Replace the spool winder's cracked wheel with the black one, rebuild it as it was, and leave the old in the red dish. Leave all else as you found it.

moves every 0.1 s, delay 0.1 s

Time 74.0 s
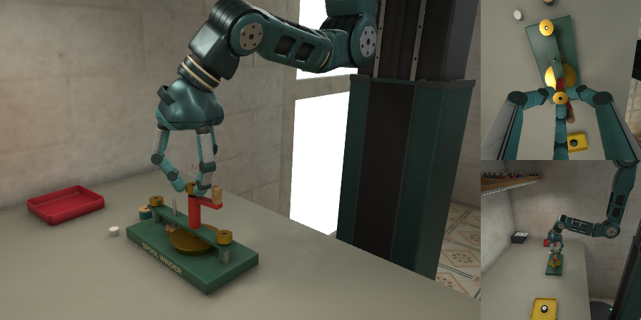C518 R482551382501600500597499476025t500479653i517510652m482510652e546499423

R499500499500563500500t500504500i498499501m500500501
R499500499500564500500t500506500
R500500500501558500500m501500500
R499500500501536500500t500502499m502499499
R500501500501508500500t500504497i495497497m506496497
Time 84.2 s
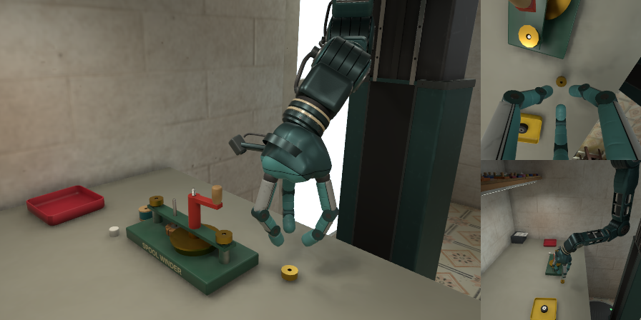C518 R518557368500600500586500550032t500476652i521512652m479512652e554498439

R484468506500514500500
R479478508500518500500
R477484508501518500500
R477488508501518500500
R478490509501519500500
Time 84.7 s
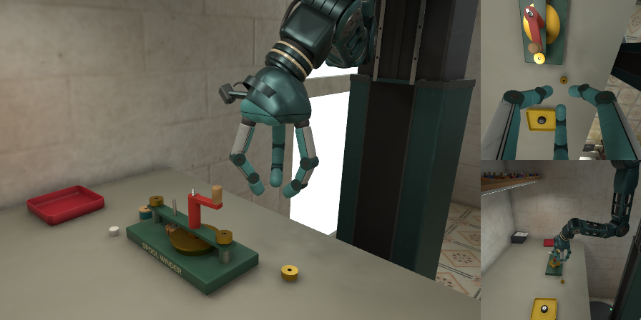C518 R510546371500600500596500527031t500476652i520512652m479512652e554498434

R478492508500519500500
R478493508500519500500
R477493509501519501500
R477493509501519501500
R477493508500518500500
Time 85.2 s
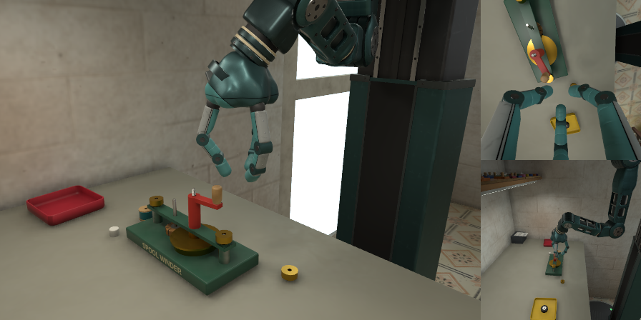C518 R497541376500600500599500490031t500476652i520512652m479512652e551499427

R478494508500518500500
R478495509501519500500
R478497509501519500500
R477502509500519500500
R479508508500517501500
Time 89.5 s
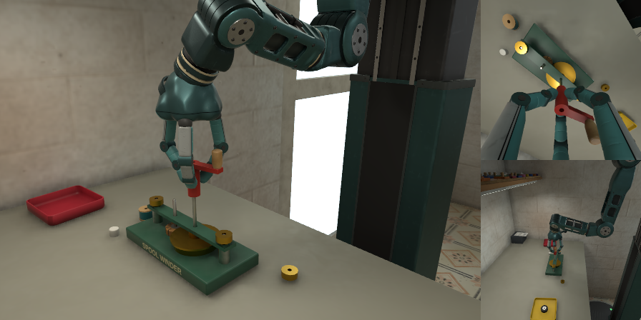C518 R481545382500600500584500446014t500485651i513508651m487508652e542498419

R500489507503504502500t500513493i484491490m517490489
R499501514506507504500
R499516527511511508500i484491491
R499527538516514512500
R500532544518514515500
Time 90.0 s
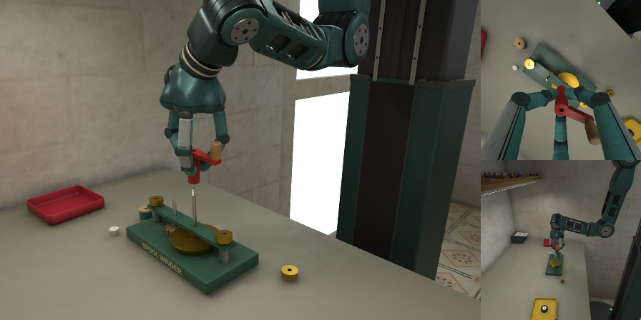C518 R480551395488598519572521435014t500486651i513508651m487507651e544498421

R500531546518511518500
R499530546518506520500
R499530547519501522500
R500531545518494523500
R502532540516489522500
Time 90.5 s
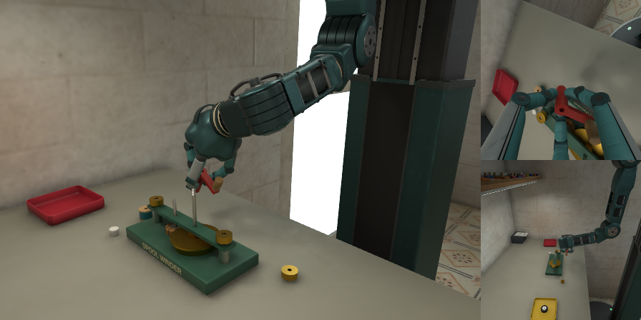C518 R479564417459579545555561443014t500486651i513508651m487507651e550499426

R503528527510489516500
R503521514505493509500
R501511505502497503500
R500504501
hold
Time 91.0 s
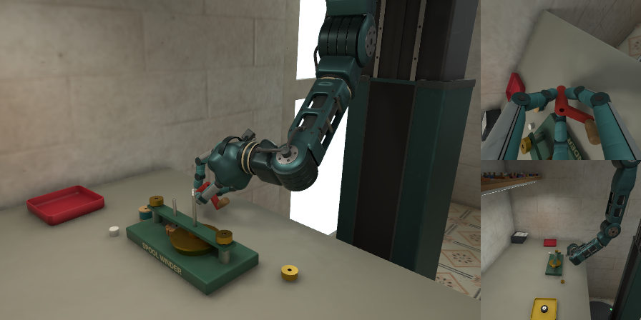C518 R480573425442567547551575457014t500486651i514508651m487507651e549499425

hold
hold
R500505500t500511494i486493492m515492491
R500509500t500510495i488494493m514493492
R500511500t500509496i489495494m513494493
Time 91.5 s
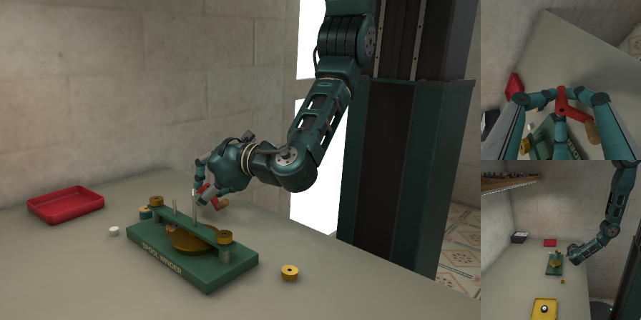C518 R480575425443567548551574456014t500485651i514508651m487508651e547499423

R500511500t500507497i492496496m509495495
Rt500502499i497498499m503498499
Rt500500499i501500500m499500500
R500500500t500499500
Rt500499500i501501500m499501500
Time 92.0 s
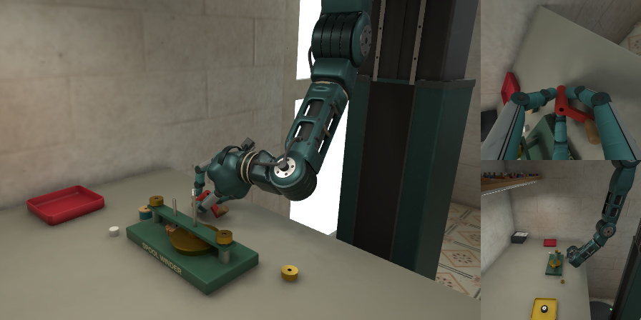C518 R480578425443567548551574456018t500484652i515509652m485508652e545498420

Rt500498500i502501500m498501500
Rt500494500i505503500m495503500
Rt500493500i506503500m494503500
hold
Ri502501501
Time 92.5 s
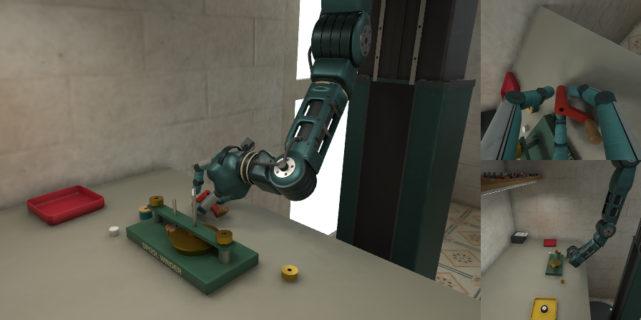C518 R480578425443567548551574456032t500476652i521512652m479512652e545498420

Rt500499501
Ri500500501
R503496497
R507492494
R512488491
R513485490
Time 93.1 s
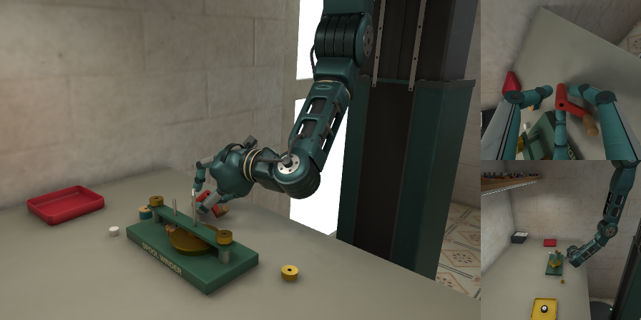C518 R483574422443567548551574456032t500476653i521512653m479512652e548499423

R512486491
R509488492499501499500t500499500i501501500m499501501
R506490491498505499500
R503491490495510498500
R499493487490517496500
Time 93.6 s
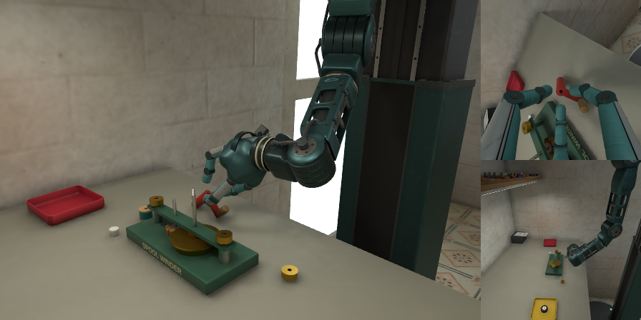C518 R487569418447569549549572450034t500475653i522513653m478513653e549499425

R495494484486523494500
R489494482483526493500
R485493481481526492500
R480492482480525492500
R476490482480525493500
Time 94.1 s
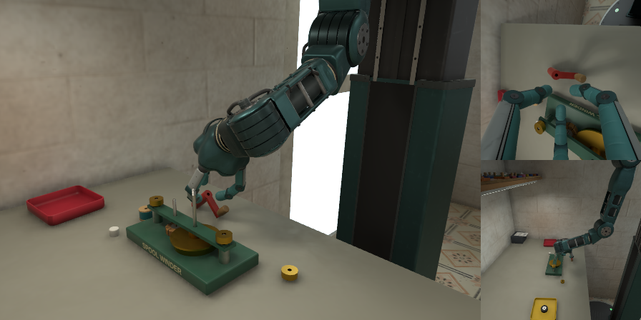C518 R482566409477588541527546415035t500475653i522513653m478513653e540497416

R471487484479524494500
R466484486478524495500
R462482490477523496500
R461482494478522497500
R471489499484518497500
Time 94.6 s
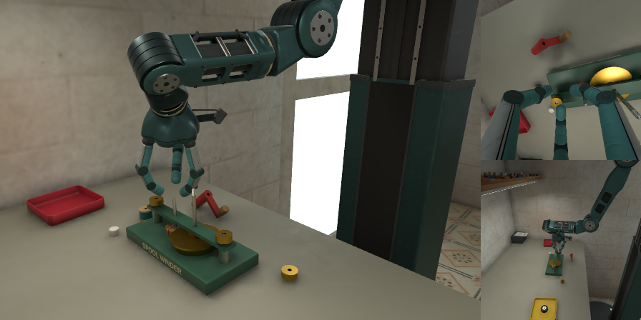C518 R463558401497600505486505401035t500475653i522513653m478513653e522493411

R484498502491513497500
R495502501496506498500
hold
R501500500
hold
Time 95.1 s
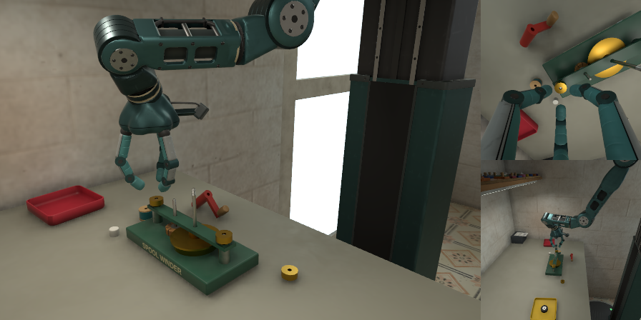C518 R461558402500600500478500402035t500475653i522513653m478513653e516490411

hold
hold
R500505500500505500500
R501509500500510500500
R500513500500511500500
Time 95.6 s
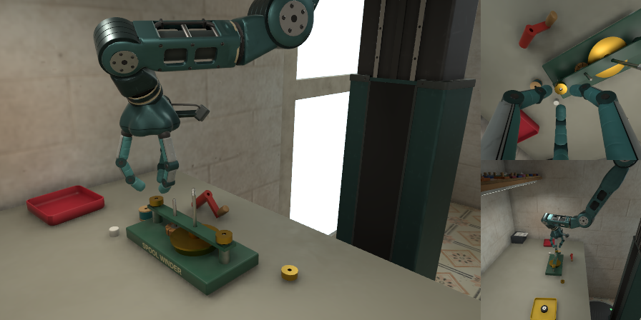C518 R461560402500600500472500404035t500475653i522513653m478513653e515490411

R500515500500508500500
R500516500500504500500
R500514500t500504500i497498500m503498500
R500508500t500506500i495497500m505497500
Rm505497500
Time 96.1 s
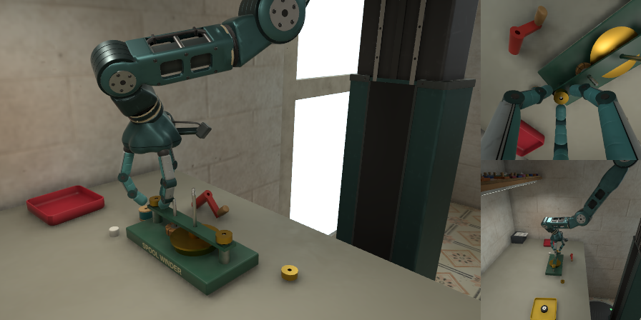C518 R461567402500600500465500406029t500478653i520512653m480512653e512488410

Rt500506500i495497500m506497500
R500500500500496500500t500505500i495497500m506497500
R500500499500477500500t500504498i495497497m506497497
R500500499500456500500t500509495i487493493m513493492
R500501500500445500500t500515491i481489488m519489487
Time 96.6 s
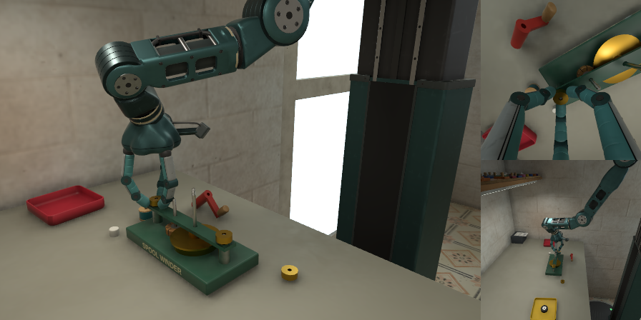C518 R461567402501600500505500400020t500482652i516509652m484509653e517491411

R500500500500442501500t500518490i478487486m522487485
R500499500500441501500m521488487
R500499500500441501500i479488487
R500499500500442500500
R500499500499443500500
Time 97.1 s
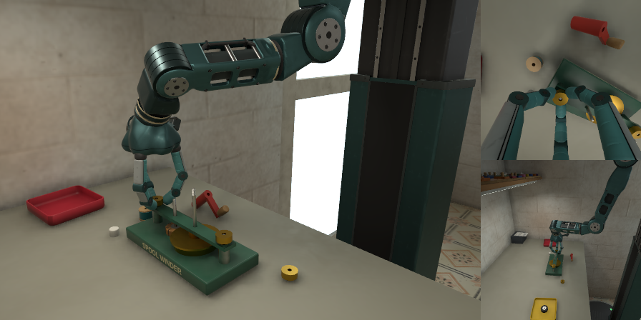C518 R461567402501600500588499453019t500482652i515509652m485509652e534497419

R500499500499447500500
R501499500499452501500
R500499500500463501500
R500499500500480501500
Rt500516492i482489489m518489489
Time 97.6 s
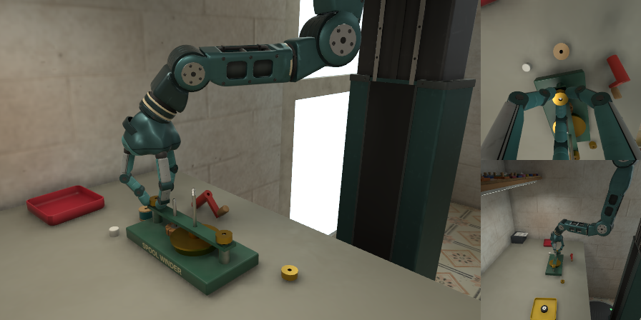C518 R461567402500600500599500512019t500482652i515509652m485509652e541498424

Rt500512494i486491492m514491492
R500499499500500500500i486491492m514491492
Ri486491492m514491492
Ri486491492m514491492
Rt500515493i484489490m516489490
Rt500513494i486490492m514490492
Rt500507497i492495496m508495496
R500498500t500501500i499499500m501499500
R500497500500508500500t500499500i501500500m499500500
R500498500500525500500t500498500i501501500m499501500
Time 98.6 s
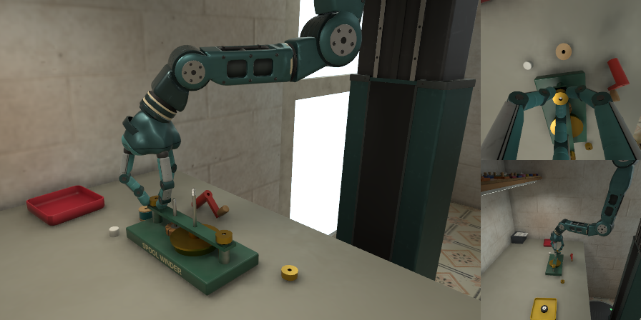C518 R461567402500600500600500509022t500481653i517510653m483510653e541498423

R500499499500539500500t500505498i493496497m507496497
R500500500500545500500t500512495i485492493m515491492
R500501500500538500500t500519491i478487487m523487486
R500501500500521500500t500522488i474485482m526485482
R501501501500498500500t500522488i473484481m527484482
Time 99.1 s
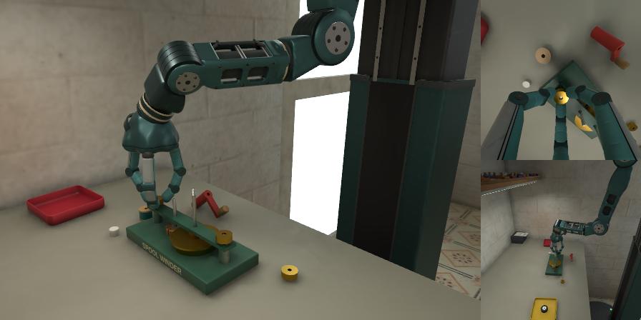C518 R461567402500600500587500451019t500482652i516509652m485509652e536497420

R501501501500476500500m526485482
R501501501500461500500t500521489
R501501501500455500500
R501501501500461500500
R501501501500478500500
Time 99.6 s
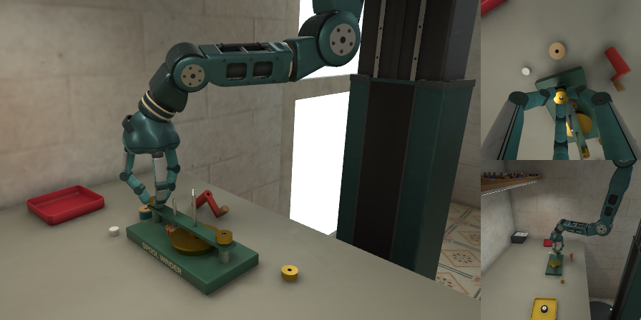C518 R461567402500600500599500511018t500483652i516509652m485508652e540498423

hold
hold
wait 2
R500500501t500512495i484490491m515492492
R500498501500503500500t500501500i498499500m502499500
R500498501500518500500t500499500i501500500m499500500
